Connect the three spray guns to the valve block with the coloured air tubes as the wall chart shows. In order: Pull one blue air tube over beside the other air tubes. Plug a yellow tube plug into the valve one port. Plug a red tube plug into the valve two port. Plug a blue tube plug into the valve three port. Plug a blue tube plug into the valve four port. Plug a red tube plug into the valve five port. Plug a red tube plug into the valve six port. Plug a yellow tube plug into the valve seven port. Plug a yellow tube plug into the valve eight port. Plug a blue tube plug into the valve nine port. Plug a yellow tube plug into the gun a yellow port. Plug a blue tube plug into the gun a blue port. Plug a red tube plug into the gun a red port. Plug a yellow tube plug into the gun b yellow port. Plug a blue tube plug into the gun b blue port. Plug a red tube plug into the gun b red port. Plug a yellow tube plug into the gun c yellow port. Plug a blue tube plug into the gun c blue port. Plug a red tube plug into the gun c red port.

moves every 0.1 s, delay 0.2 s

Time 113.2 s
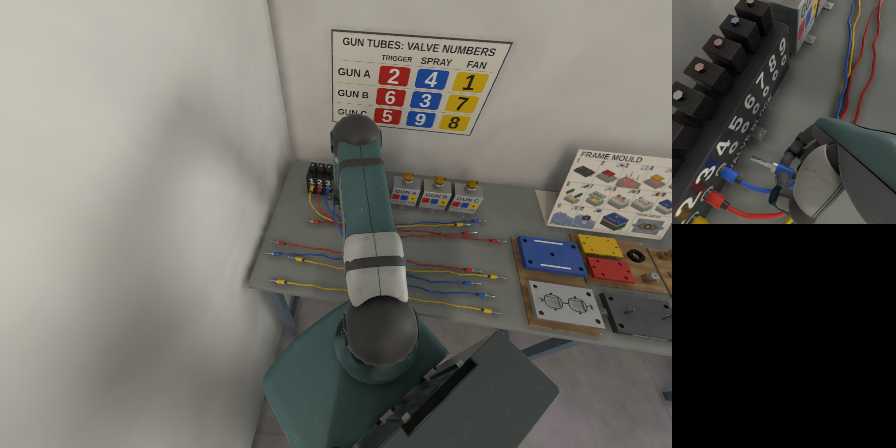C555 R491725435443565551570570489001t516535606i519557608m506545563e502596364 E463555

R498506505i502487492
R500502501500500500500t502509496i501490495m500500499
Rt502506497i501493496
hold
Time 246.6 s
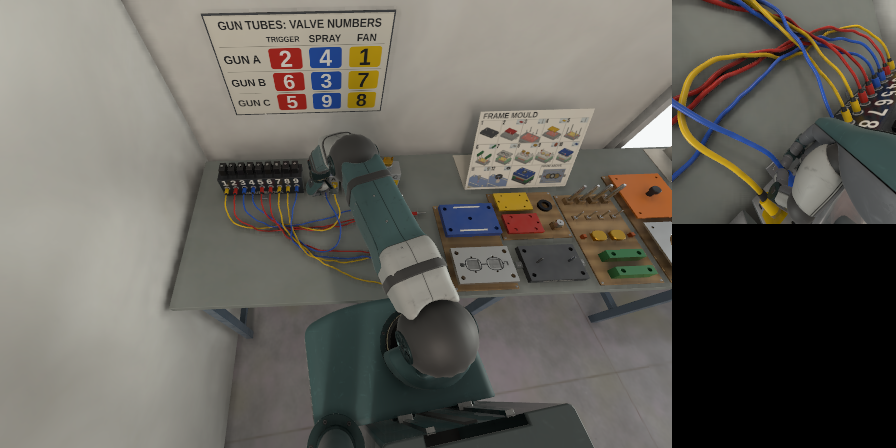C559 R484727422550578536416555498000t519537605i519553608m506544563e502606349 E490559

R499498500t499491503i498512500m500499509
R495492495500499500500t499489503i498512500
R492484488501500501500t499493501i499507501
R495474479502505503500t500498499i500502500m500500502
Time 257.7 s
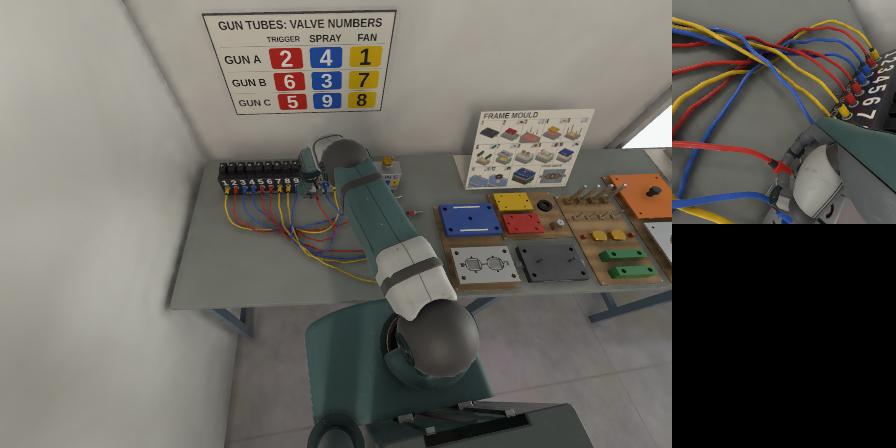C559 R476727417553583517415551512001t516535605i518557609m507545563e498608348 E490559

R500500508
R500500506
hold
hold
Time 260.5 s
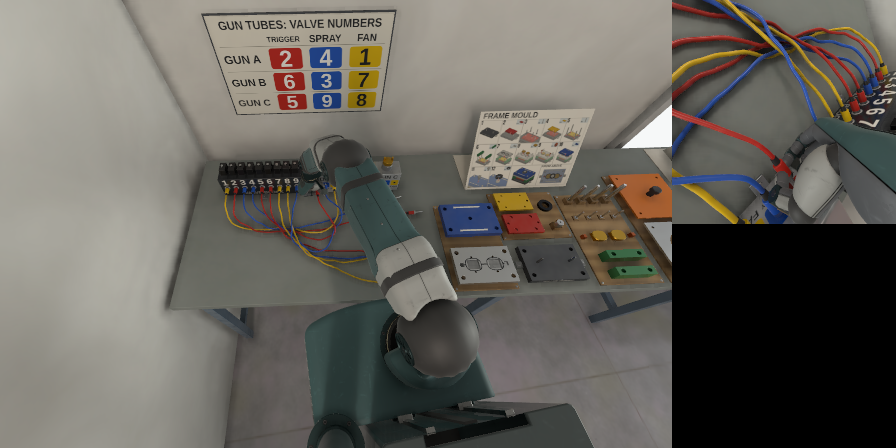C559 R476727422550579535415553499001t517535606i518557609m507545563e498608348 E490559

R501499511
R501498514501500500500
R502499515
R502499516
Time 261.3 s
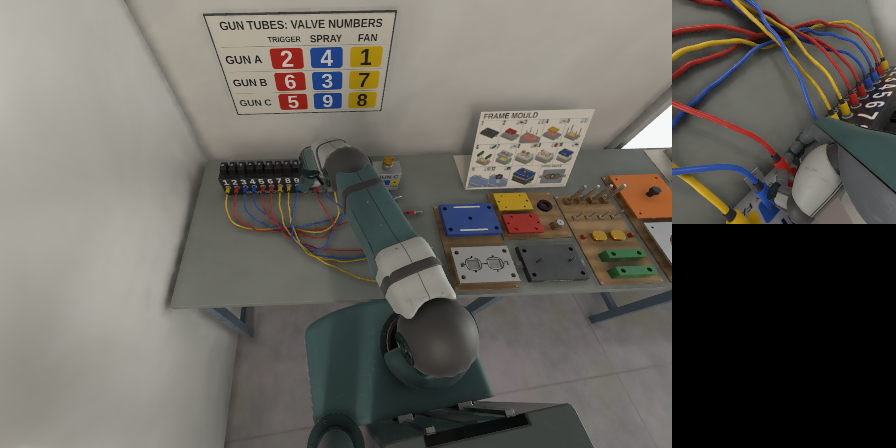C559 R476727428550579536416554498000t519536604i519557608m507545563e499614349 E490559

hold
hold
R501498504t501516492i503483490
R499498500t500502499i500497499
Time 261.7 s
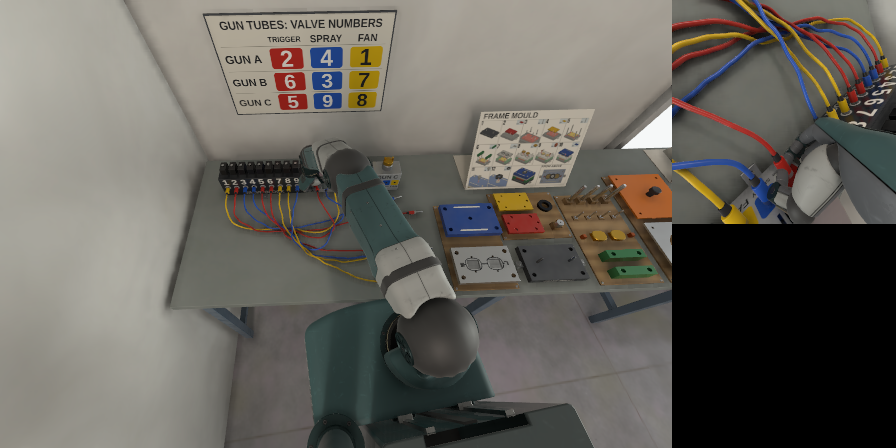C559 R476727428550579536416554498000t519536604i519557608m506545562e499614349 E490559

Rt500498500i500501500
R500499499t500496501i500503500
R499500495499500500500t500496501
R499501489t500498500
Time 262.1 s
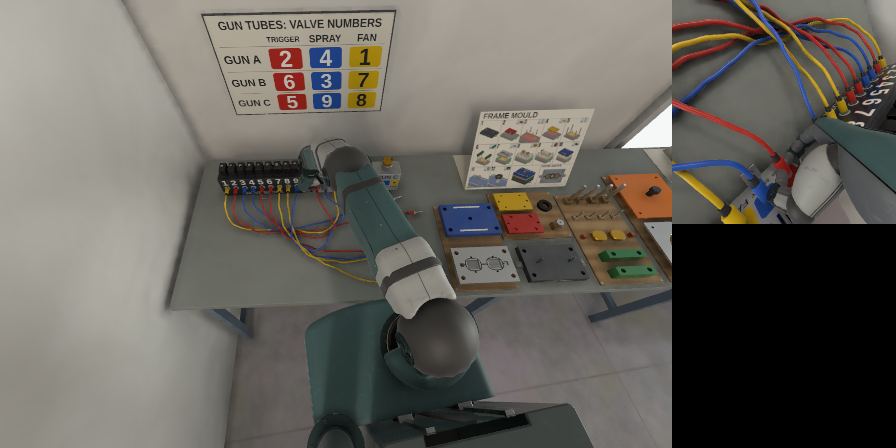C559 R476727427550579536416554498004t519534605i518561609m507545563e499613349 E490559

R500501486t500501499i500500499
R500501487t499501500i499501499m500499504
R500500492m500499507
Rm500498507
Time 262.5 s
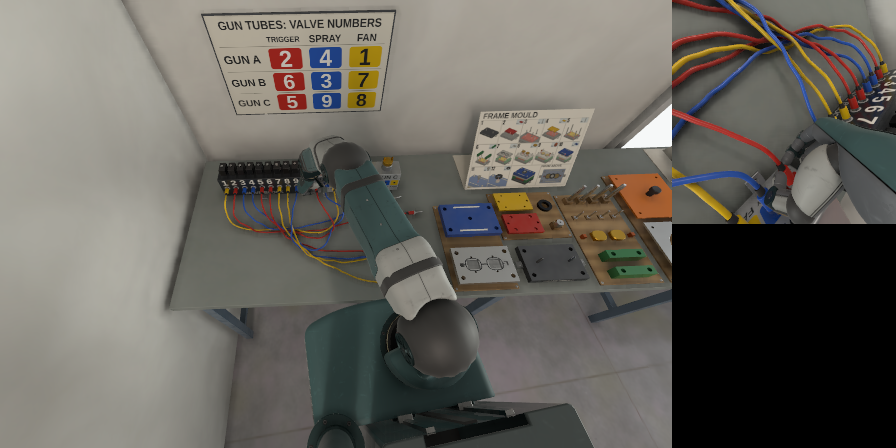C559 R475727422549579536416554498005t519533605i518561608m507545564e498609348 E490559

Rt499499501m500500506
Rt500504501i501495500m500500505
Rt500504501
Ri501495500
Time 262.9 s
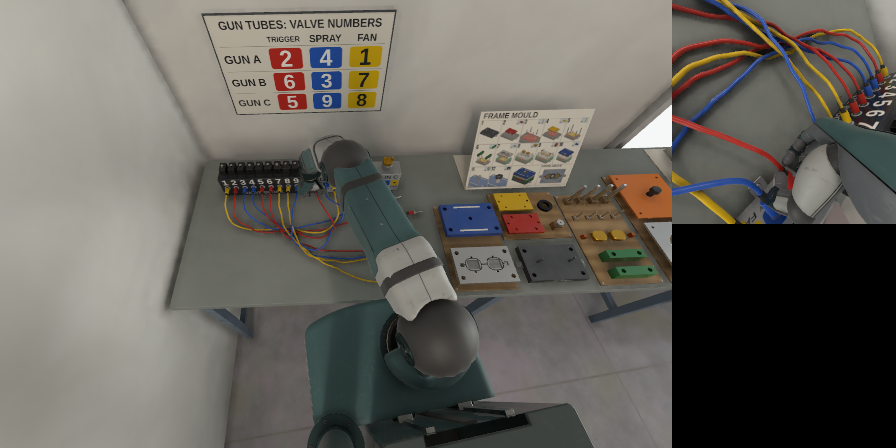C559 R475727422549579536416554498004t518533606i518561608m507543572e498608348 E490559

Rt499498500i500495500
R501500500i500495500
Rt500497500i500497500
R501500500t501506497i501494496m500500499
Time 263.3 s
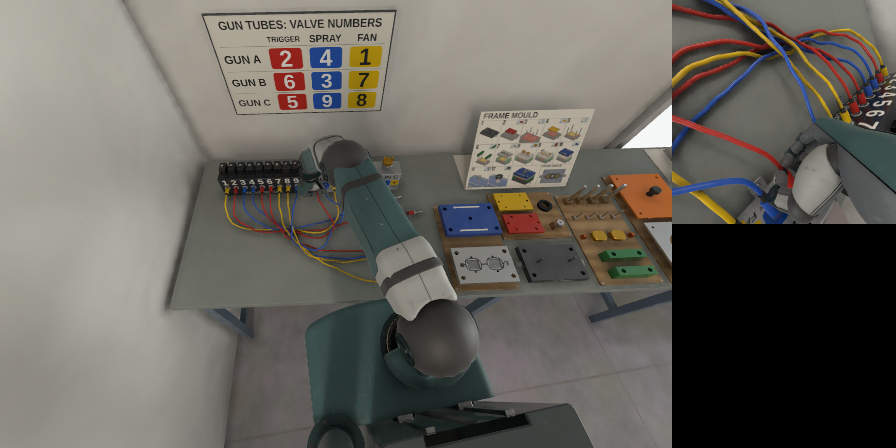C559 R475727421549579536416554498001t517534607i519555608m507543574e498608348 E490559

Rt502514493i503488492m500500497
Rt502518490i504484489
Rm500500497
Rt502516491m500500497
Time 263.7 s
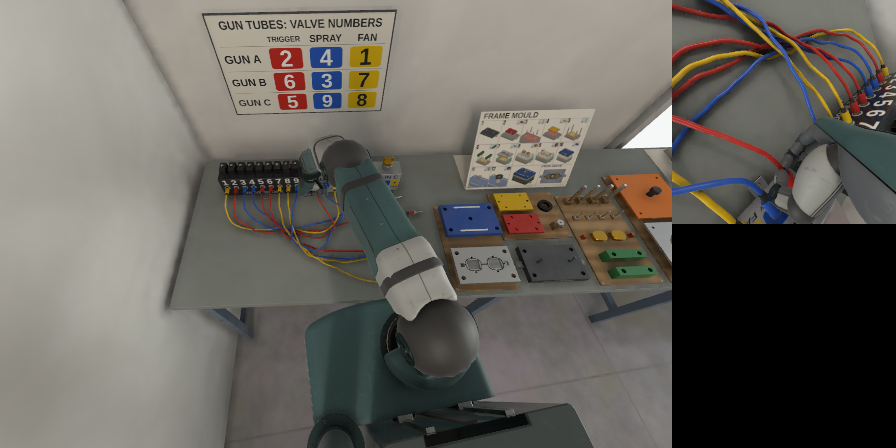C559 R476727421550579536416554498000t518536605i519554608m507544571e498608348 E490559

Ri504484489m500500497
Rt502517491m500500497
R501500503t502517490m500500497
R502500507
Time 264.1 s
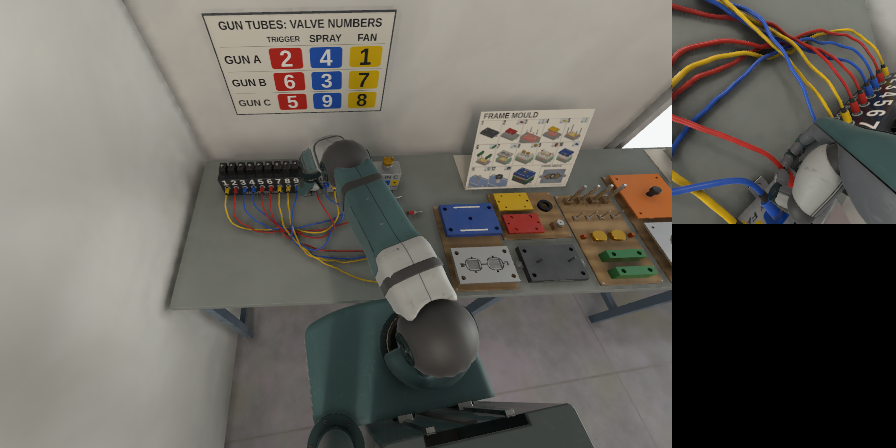C559 R476727421550579535416554498000t518537606i519554608m507544568e498608348 E490559

R502499509i504483488m500500497
R502499511
R502499512
R502499513m500501498
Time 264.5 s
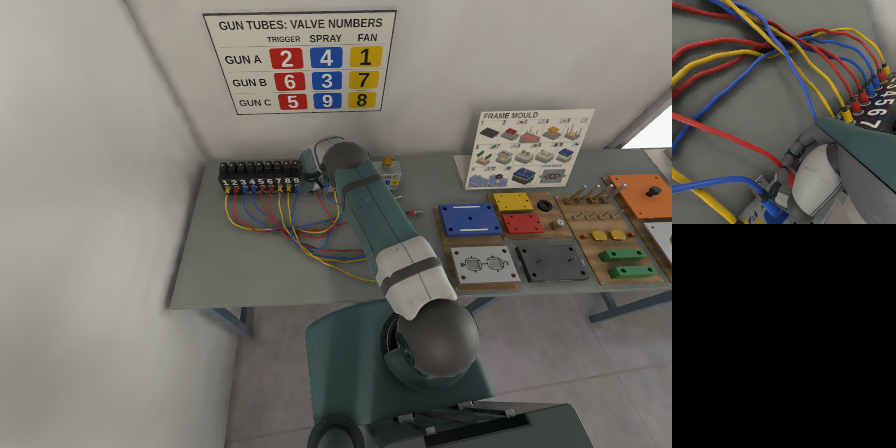C559 R476727423550579535416554497000t519537605i519554607m507544564e498610349 E490559

R502499513501501501500
hold
hold
R502498513
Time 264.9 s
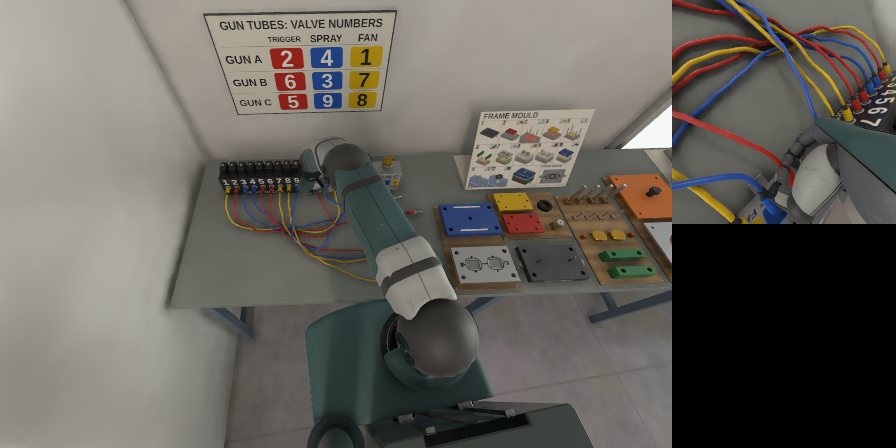C559 R477727424550579535416554497000t519538604i519554607m507545562e499611349 E490559

hold
R501498510
R500498505
R499498500
R499499497
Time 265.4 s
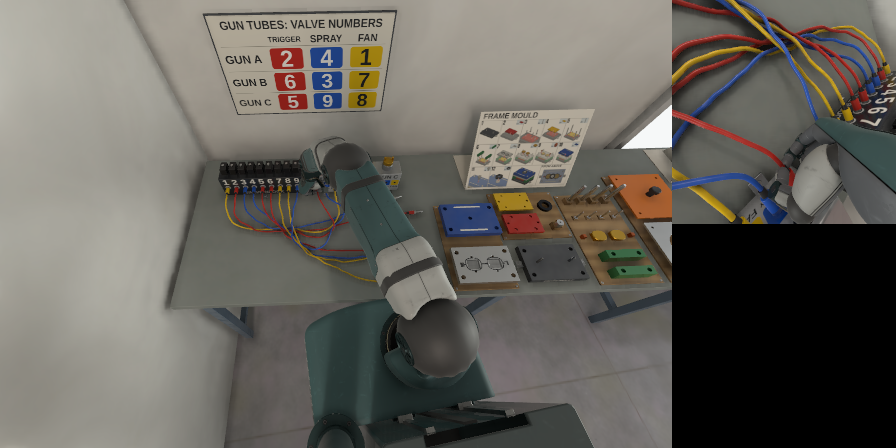C559 R476727423550579536416554498000t519538604i519554607m507545562e499610349 E490559

R499499497
R499499498500500500500
hold
hold
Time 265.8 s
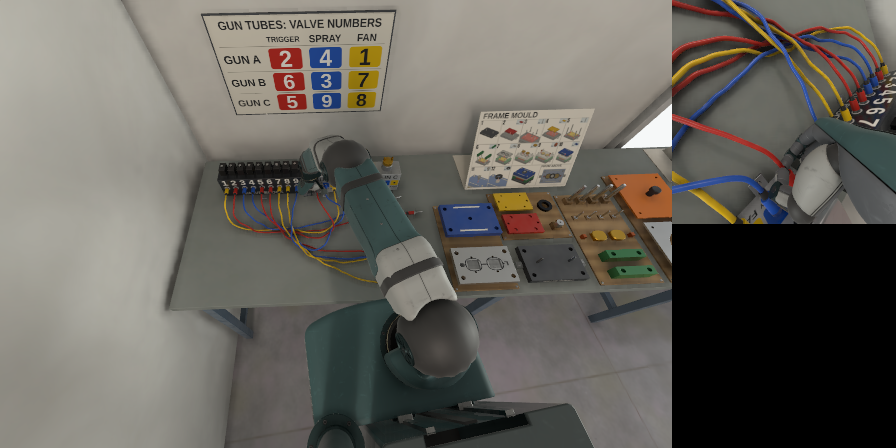C559 R476727422549579536416554498000t518538605i519554608m507545562e498608348 E490559

Rt501514492i503485490m500500501
R500500500t500505497i501495496m500499505
Rt500495501i499507499m500498508
R499498499t499490503i498512500m499500507
R495491495t500489503i499512500m499500504
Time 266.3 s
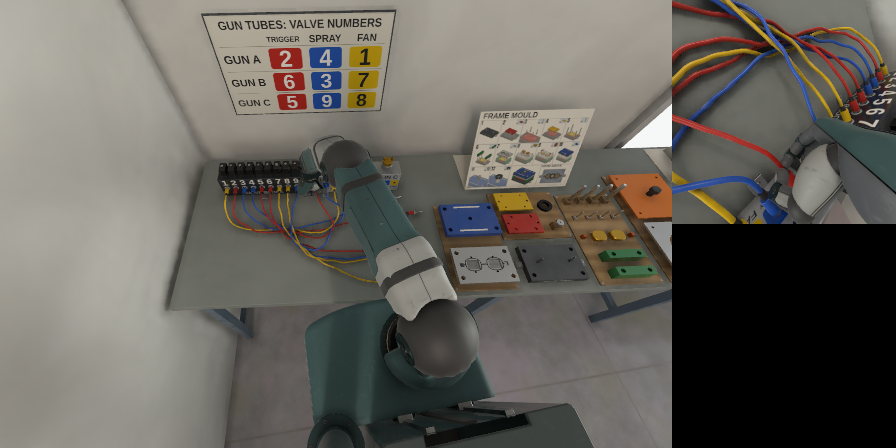C559 R475727422549579536416554498000t518537605i519555608m507544565e498608348 E490559

R492482488501500501500t500493501i499507501m500500502
R495474477503503503500t500499499i500502500m500500502
R504471467504509505500i500499500m500500503
R521479464503513506500
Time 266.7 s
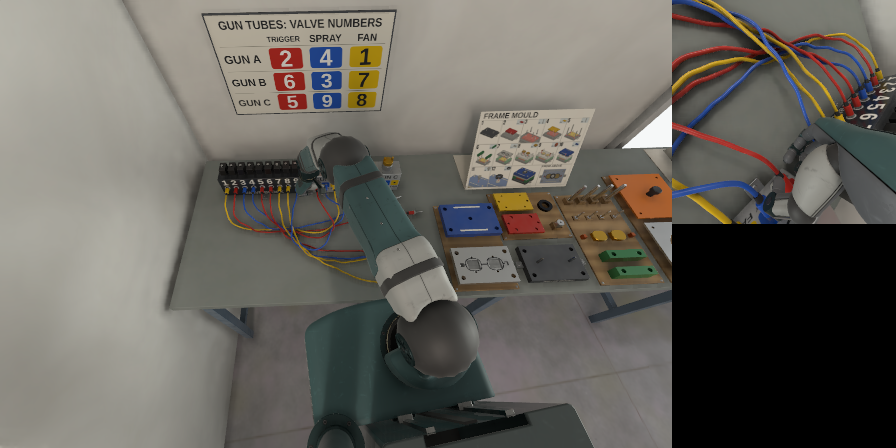C559 R473722418549579537415553499013t518527608i517567608m506543571e497598346 E490559

R536490465503515506500
R545499467503516506500
R547501468503516505500
R548502468502517505500
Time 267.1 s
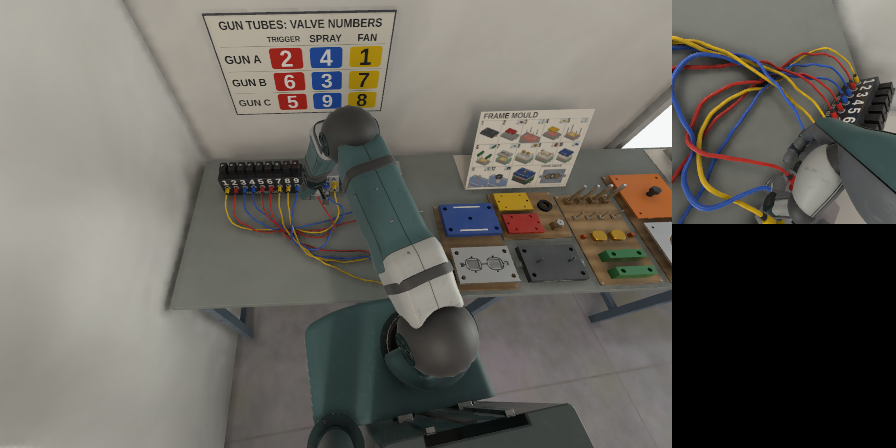C559 R483715404548582532412544518012t518528607i517566608m506543574e502581343 E490559

R548501468503517505500
R548501469503517505500
R548501469503518505500
R548502469503519506500
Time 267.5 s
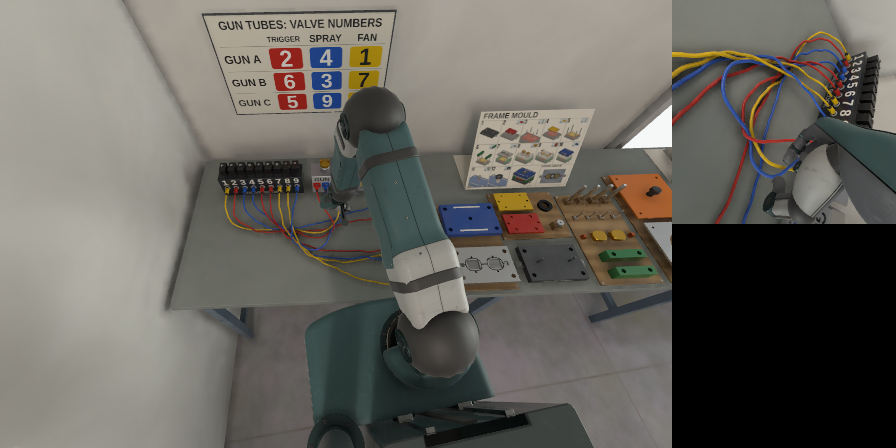C559 R502716390548584525416536541012t518528607i517566608m506543574e511575343 E490559

R548502468504520506500
R549501468504520505500
R549501469504520505500
R549501469505521505500
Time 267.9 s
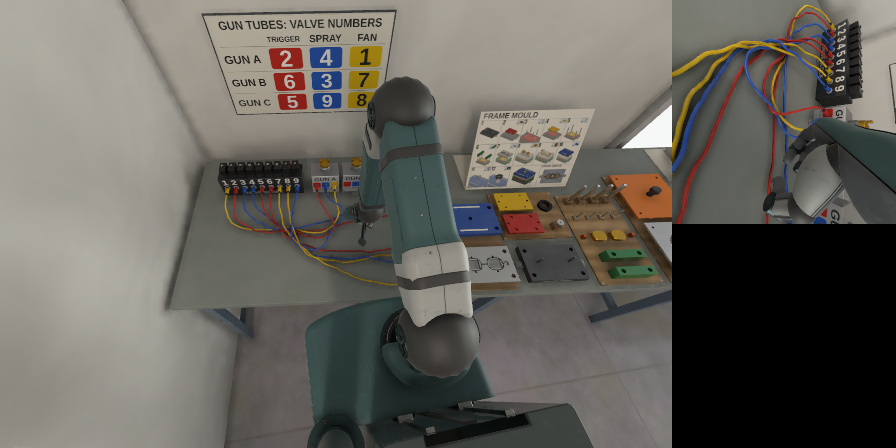C559 R521716376546587516428526564012t517528607i517566608m506543574e523573344 E490559

R549502468505523505500
R549502468505524505500
R549502467505524505500
R548503466506525504500
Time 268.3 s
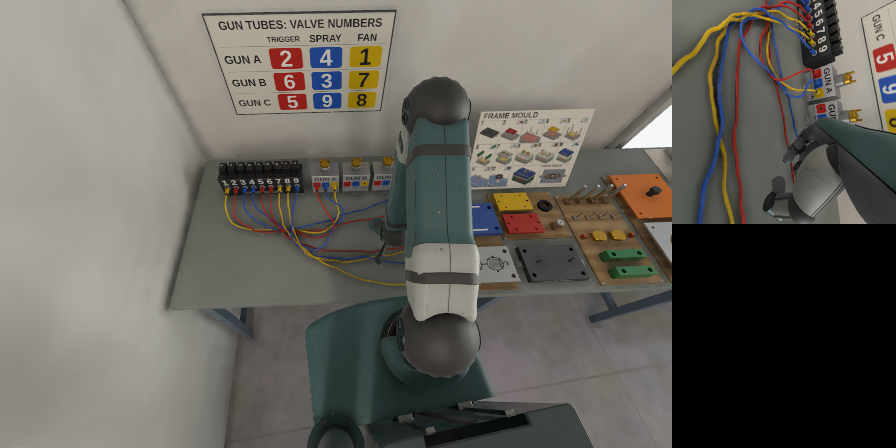C559 R540717363543590508450516585012t517528607i517566608m506543574e538576345 E490559

R545506464506525504500
R539512462506523503500
R532517462506521502500
R522516468504516502500
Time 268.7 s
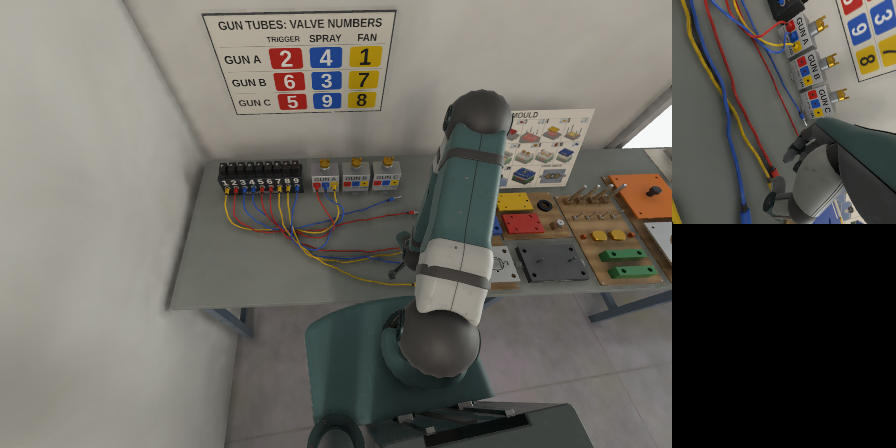C559 R558719348538593501483506598012t517528607i517566608m506543574e557584345 E490559

R515513477503511501500
R508507488502506500500
hold
R501500499
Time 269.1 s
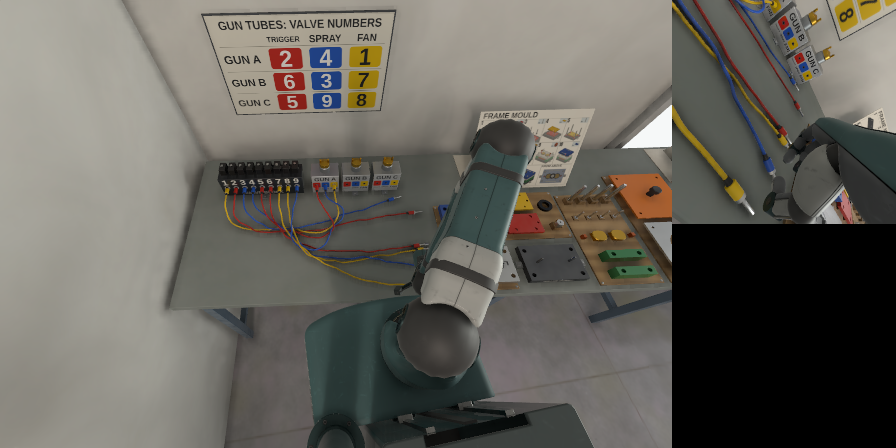C559 R566725337535594499504500600012t517528607i517566608m506543574e569595343 E490559

hold
R500501499
R496507494
R493514489499500501500
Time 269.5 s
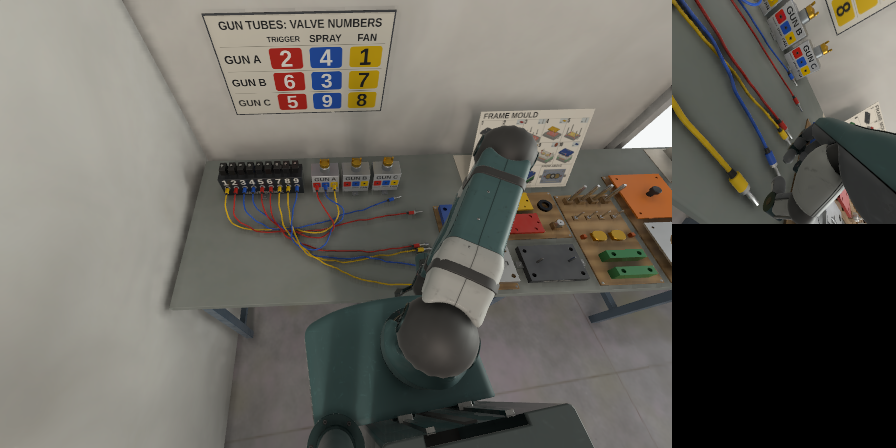C559 R567725336535594499505499600012t517528607i517566608m506543574e569596343 E490559

R491520486
R492523487
R495522491
R497518496
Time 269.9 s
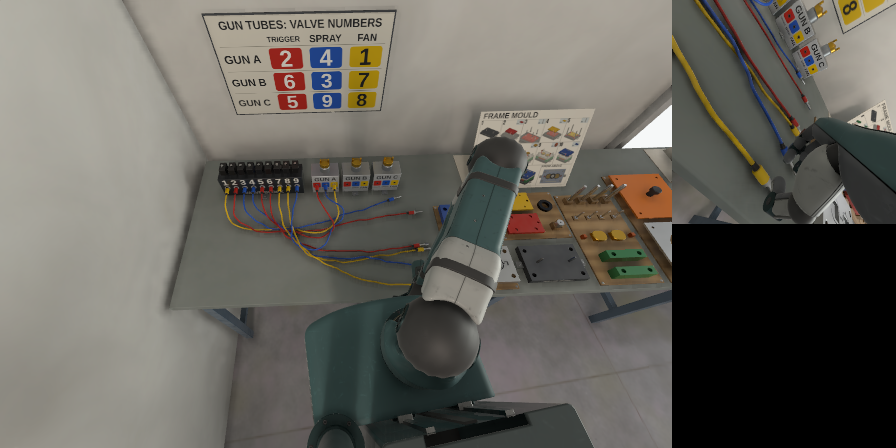C559 R564733331534594498505500600012t517528607i517566608m506543574e569607345 E490559

R499511499
hold
hold
Rt500504500i500495501
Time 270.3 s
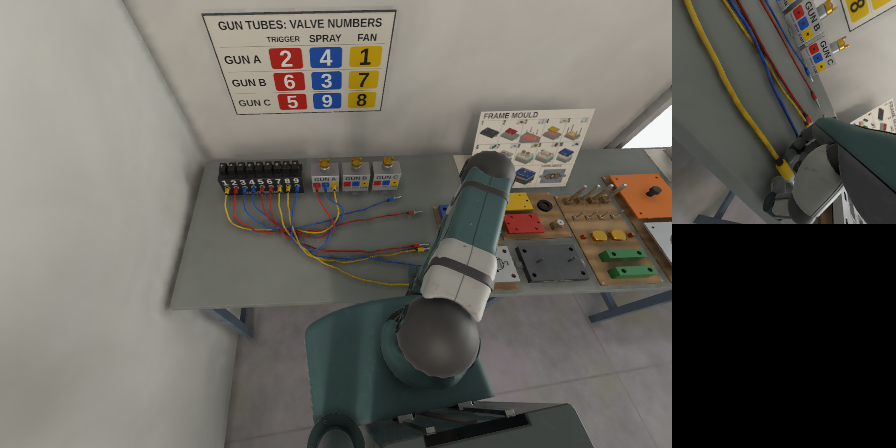C559 R563738330534594498505500600011t517528607i518566607m506543574e569613345 E490559

Ri500495500
Rt500504500i501495500
Rt500503500i501495500
Ri501495500
Rt500502499i500495500
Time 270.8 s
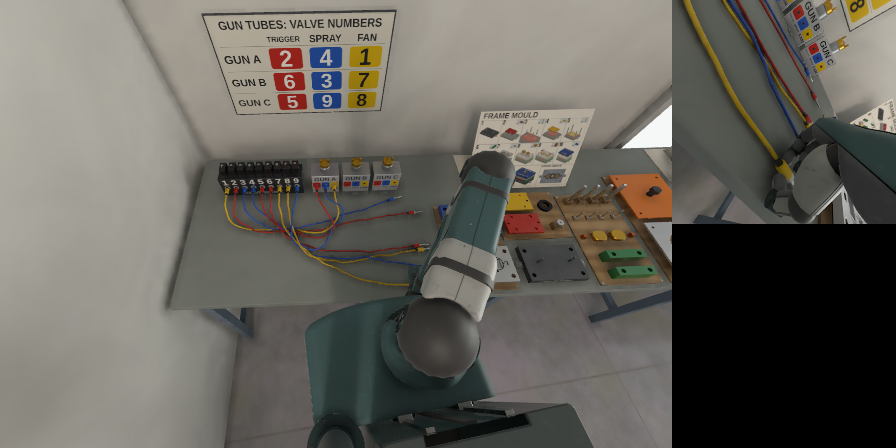C559 R563738330534594498505500600005t518532607i518561608m506543574e569613345 E490559

Rt500500499i500499499
Rt501503497i501497497m500500498
Rt501507496i501494496m500500497
Rt501505497i501495497m500500497
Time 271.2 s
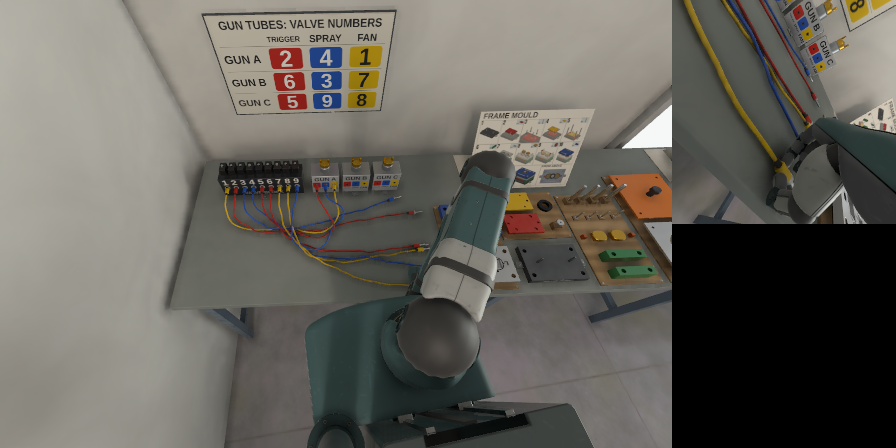C559 R563738330534594498505500600003t517532607i518558608m506543574e569613345 E490559

Rt500503499i501496499m500500497
Ri501496499m500500497
Rt499502499m500500497
Rt500502499m500500497
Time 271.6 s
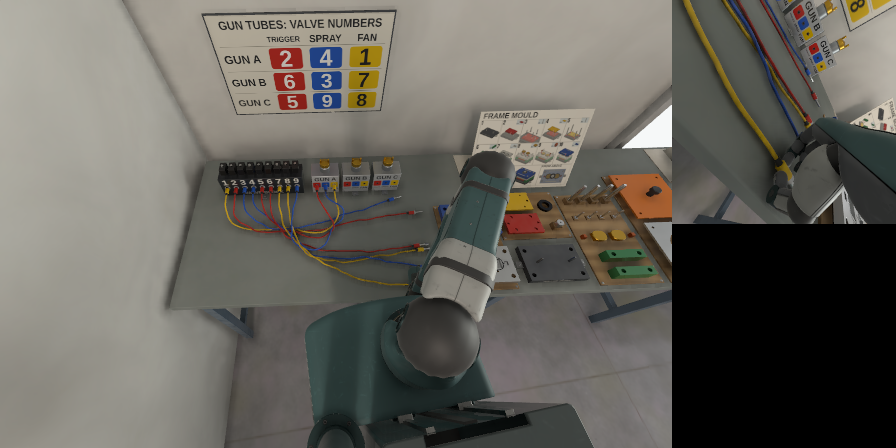C559 R563738330534594498505500600002t518534606i519558607m506543570e569613345 E490559

Rm500500497
hold
Rm500501498
hold
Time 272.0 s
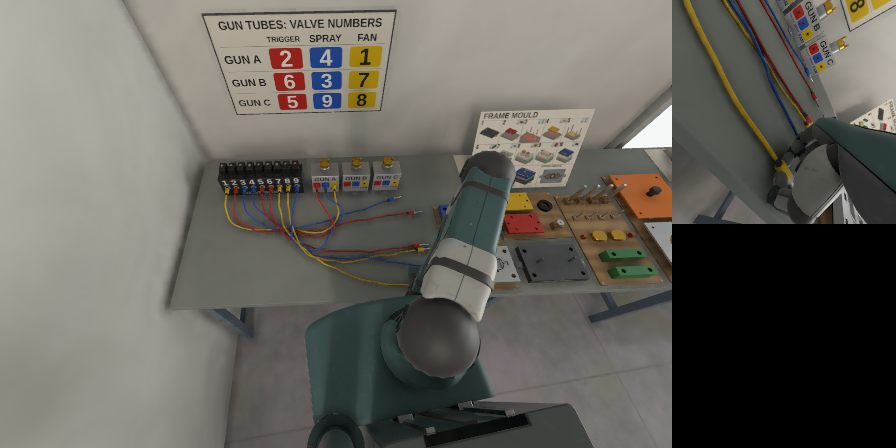C559 R563738330534594498505500600002t518534606i519558608m506543566e569613345 E490559

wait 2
R501491502499499500500t500503499i500495498m500500499
R503480506t500504498i501494497
R507471515497497499500t500505498
R511467525495494497500t500506498i501493497m500501499
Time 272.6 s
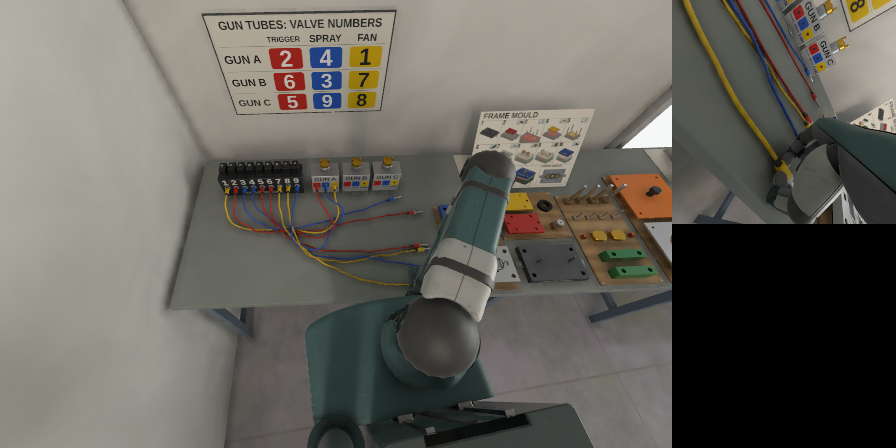C559 R563735331534594498504501600002t518534606i518558608m506544564e569608345 E490559

R510466534493489496500
R504470539492485495500t500506497
R492480539491481495500
R482491537491478495500
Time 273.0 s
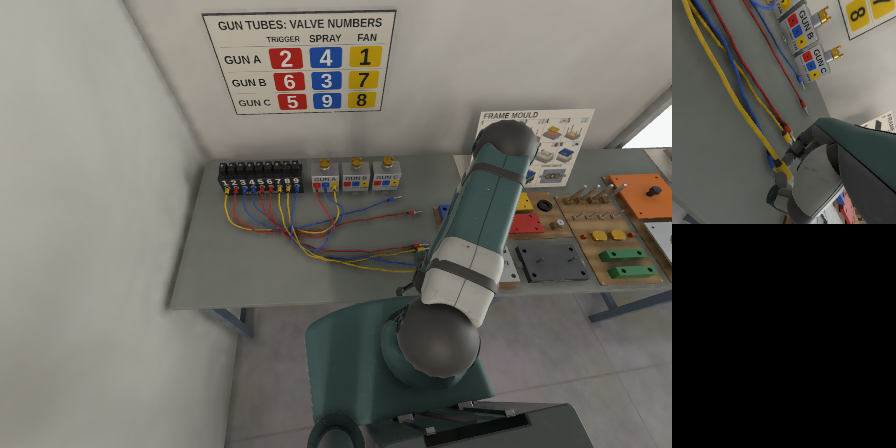C559 R567722342539592495492508599003t518534606i518557608m506545563e563584342 E490559

R475497534491477495500
R473499533492476495500t501508496i502492495
R472499533492476495500t501509496i502490494
R471500534492477495500t501510495i502489493
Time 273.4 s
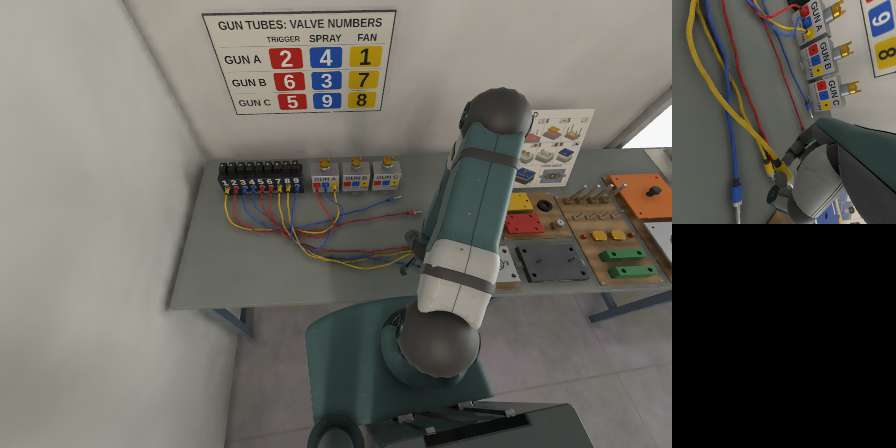C559 R560718356547588497463522590002t518534606i518557608m506545563e551575343 E490559

R470500535492477495500t501512495i502488493
R470500536492477494500t501513494i503487492
R469499536493476494500t501514493i503486491
R469499536493476494500
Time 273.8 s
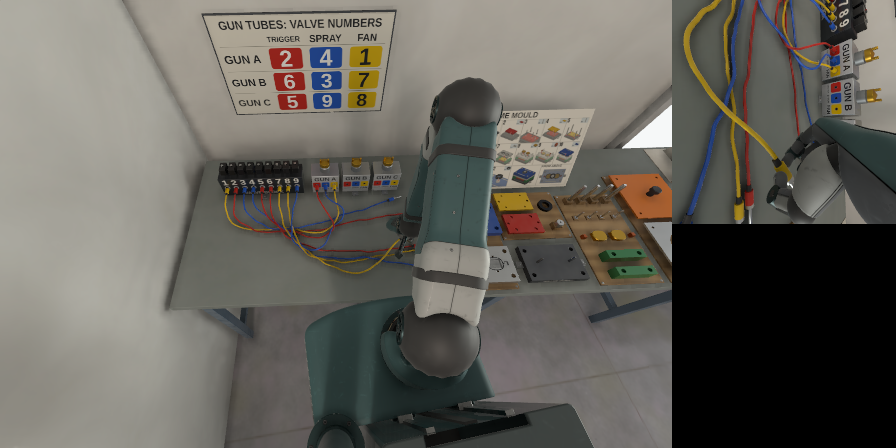C559 R549718371554584504438536570002t518534606i518557608m506545563e539574344 E490559

R468500537493477494500
R468500538492477494500
R467500538492476494500
R467500539493476494500
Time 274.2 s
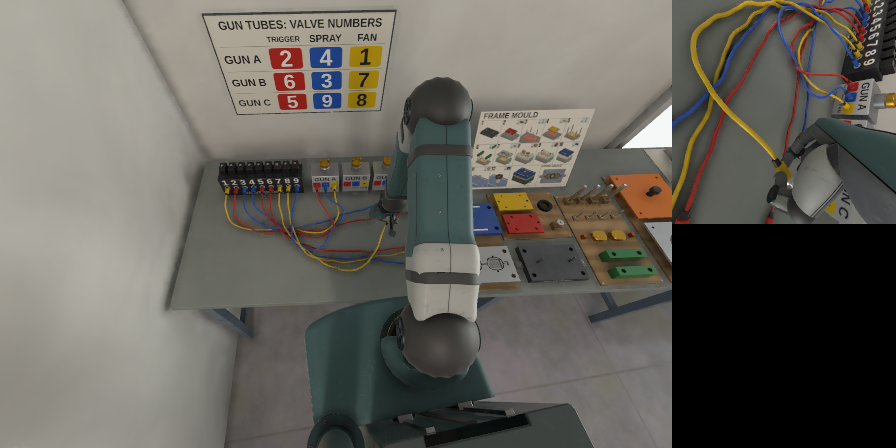C559 R537718387558580515423549541002t518534606i519557608m506545563e529576346 E490559

R467501540493477495500
R470504541493478495500
R482513538494483496500
R495522533495488497500
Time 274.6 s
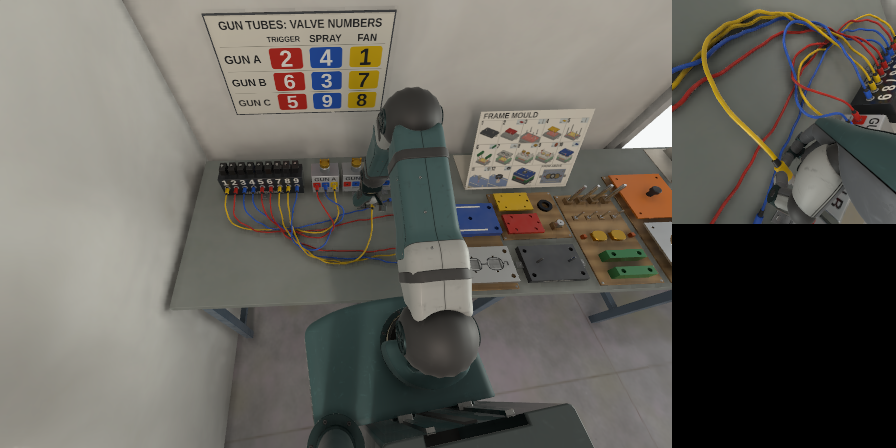C559 R524718404558577526419558507002t518534606i519557608m506545563e521585349 E490559

R503523524497494498500
R505517515
R504509506500499500500
Rt501509496i502489493m500500499
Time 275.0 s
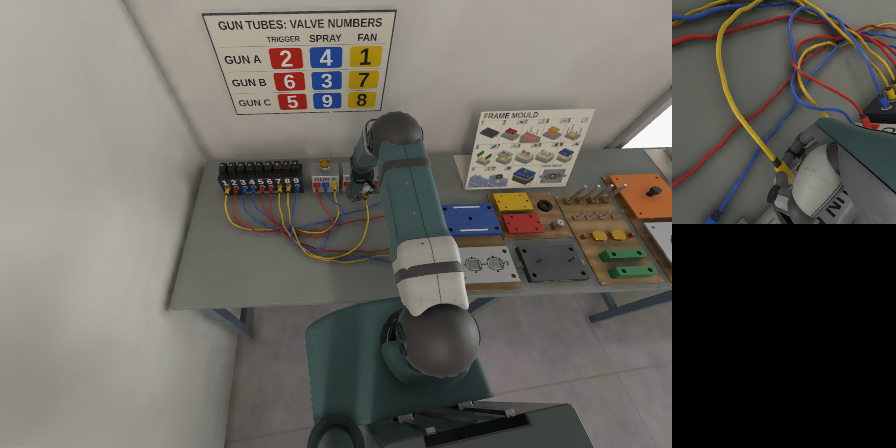C559 R522726416557577529421561491002t518534606i519557608m506545563e521599352 E490559

R500500501t500505498i501493496
hold
hold
hold
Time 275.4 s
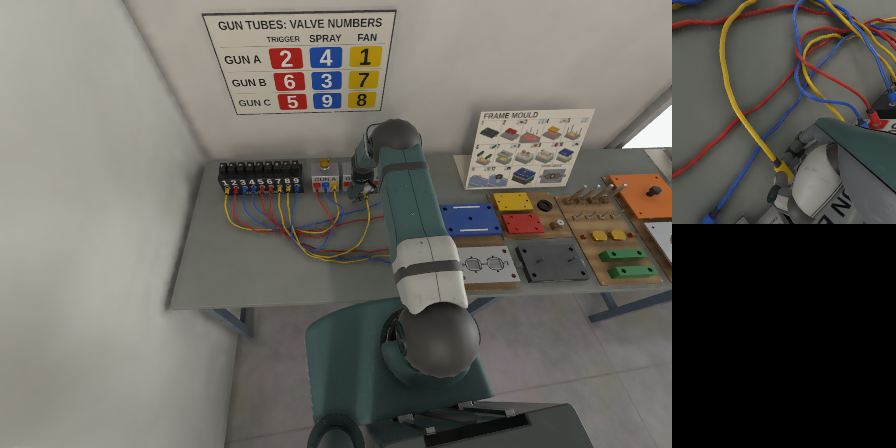C559 R523727417557577530422561491002t518534606i519557608m506545562e521600353 E490559

R500498503499504501500
R500497507498507501500
R500498510498506501500
R500499511
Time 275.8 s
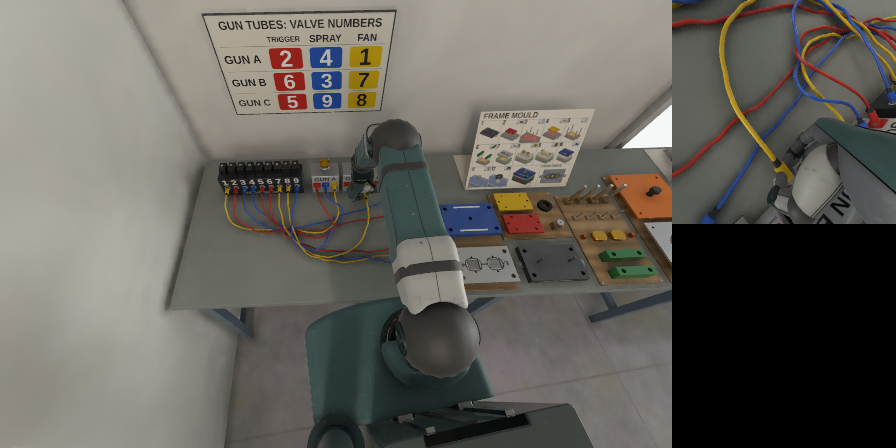C559 R523727418557577527421561493002t517534606i518557608m506545562e521601353 E490559

R500499508
hold
hold
hold
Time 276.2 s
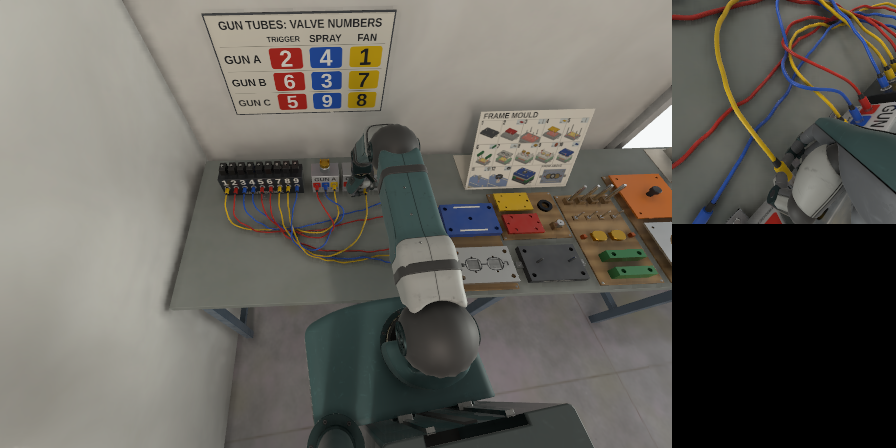C559 R523727422558578524420560495002t517534606i518557608m506545562e521604353 E490559

R500500500503498500500
R500500500506496500500
R500500500507494500500
R500499500507494500500
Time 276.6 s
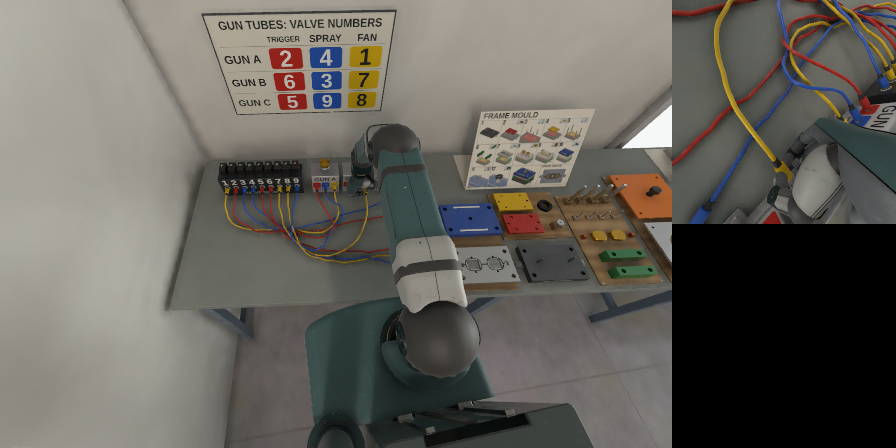C559 R523727422557577529421561495002t517534606i518557608m506545562e521602353 E490559

R500499500505496500500
R500499500502499500500
hold
hold
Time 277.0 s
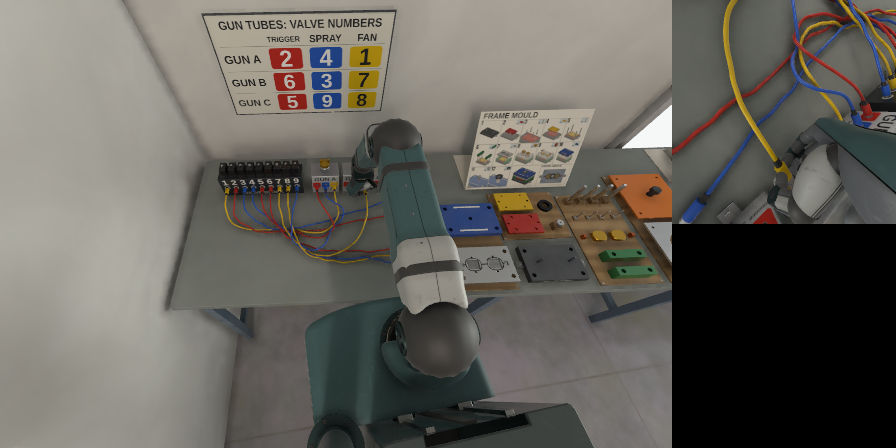C559 R523726422556574537421561495002t517534606i518557608m506545562e521600353 E490559

Rt502506497i502491494m500500501
R500500501t501509496i502489493
R500500504
R500499507t502511495i503488492
R500499509t502513494i503486491
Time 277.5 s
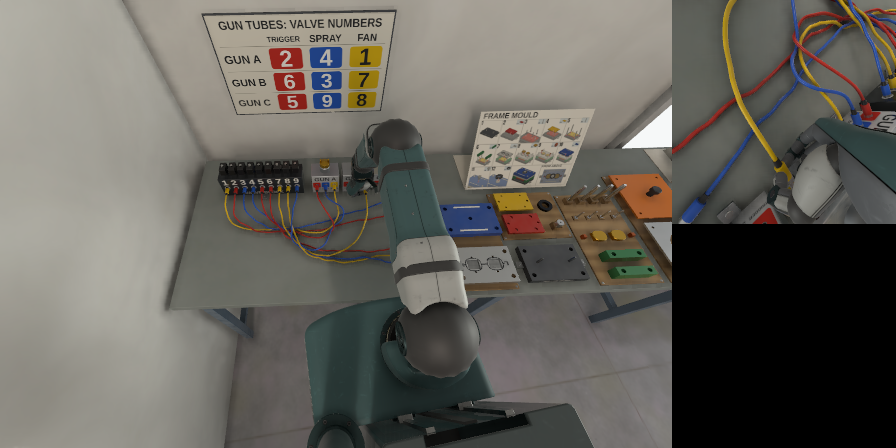C559 R523726423556574537421561495002t517534606i518557608m506545563e521600353 E490559

R500499510t502515492i504484489
R500499508t501517491i504482487
Rt501519490i504480486
Rt502521488i505479484
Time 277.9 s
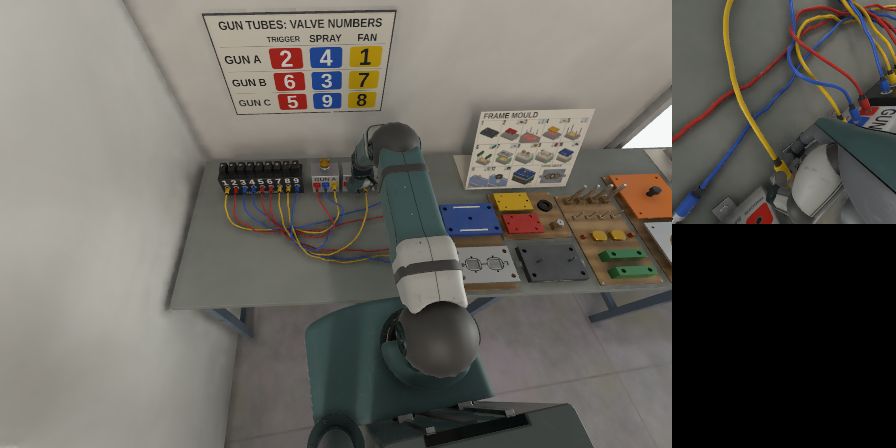C559 R523727425556575536421561495002t519534606i518557608m506545563e521603353 E490559

hold
Rt501516491i503483488
R500499501t500505498i501493497
R500499500t500499500i500501500
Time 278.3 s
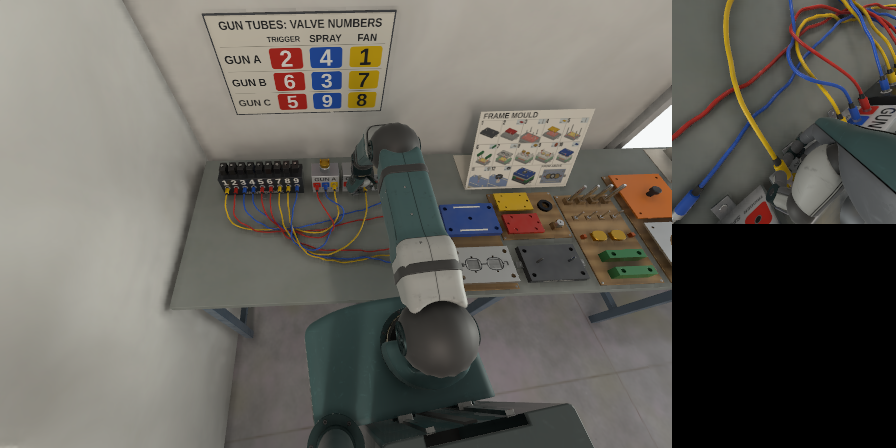C559 R522727426556575536421561495002t519535606i519558608m506545563e521603353 E490559

Rt500496500i500503500
R500500499t500497500
R500501496
R499501491t500501500
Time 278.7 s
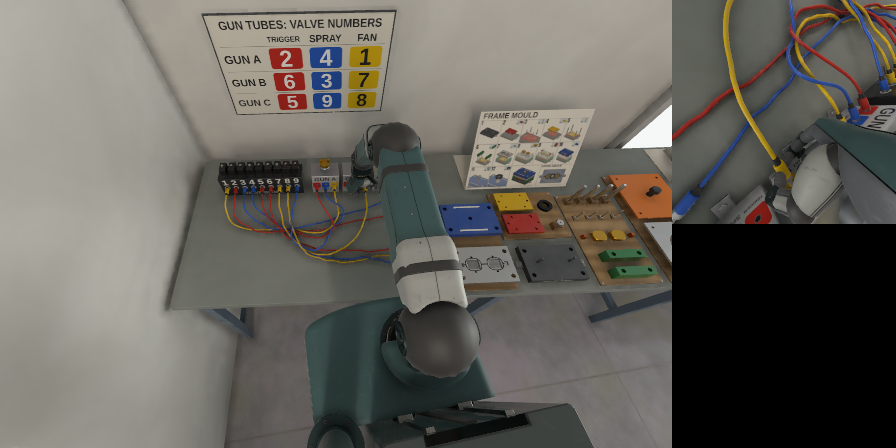C559 R522726425556574537421561495006t519531606i519560608m506545563e521602353 E490559

R499500489t499501500i499502500m500499505
R499500489m500498507
R500501493
Rm500500505
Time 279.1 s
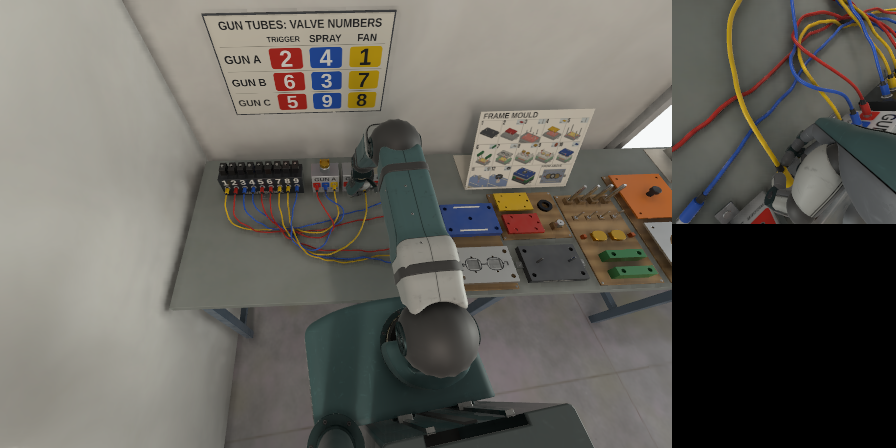C559 R522727422556575537421561495006t518532606i518562608m506544567e521600353 E490559

Rm500500504
Rt500505500i501494499m500500504
R501500500
hold
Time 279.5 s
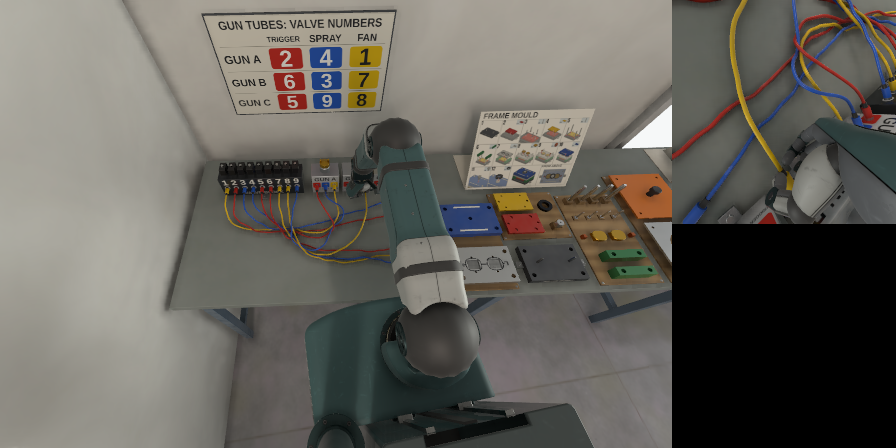C559 R522727421556575537421561495004t518533606i518561608m506543573e521599353 E490559

Rt499497500i500495500
hold
Rt500498500i499500500
Rt501506497i501496497m500500499
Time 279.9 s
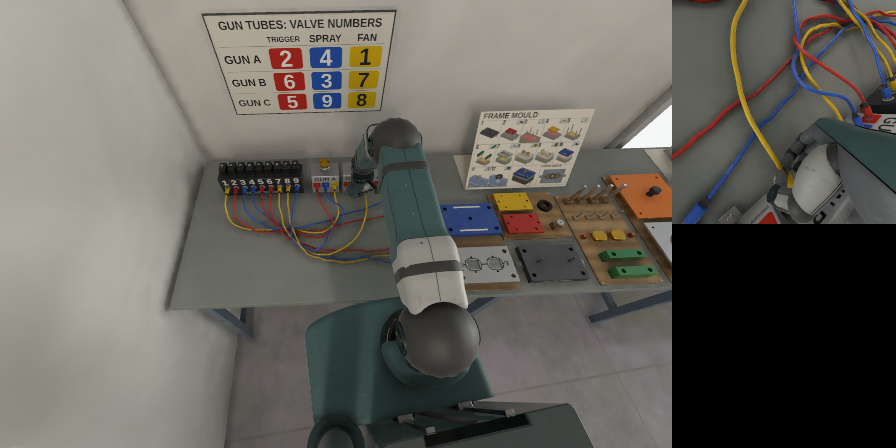C559 R522727421556575537421561495001t517533607i519555608m506543574e521599353 E490559

Rt502513493i503490493m500500497
Rt502518490i503485490
Rm500500497
Ri504484490m500500497
Rt502518489m500500497
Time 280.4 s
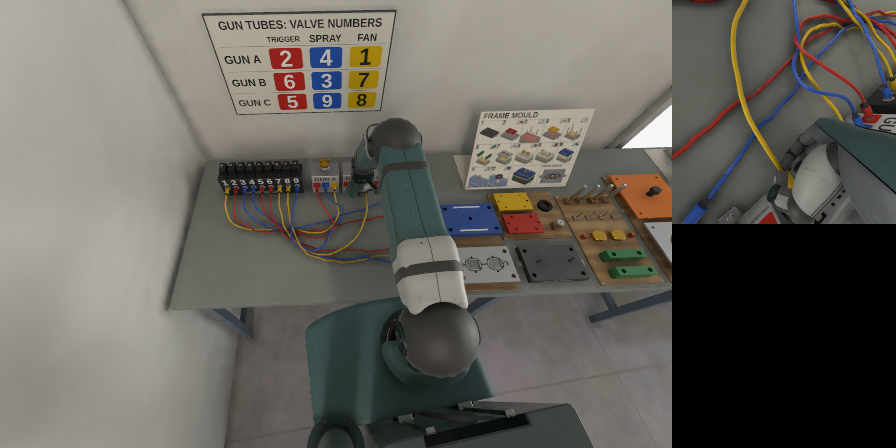C559 R522727421556575537421561495000t518535606i519555608m506543571e521599353 E490559

Rm500500497
R501500505i504483489m500500497
R502500510
R502499514m500500497
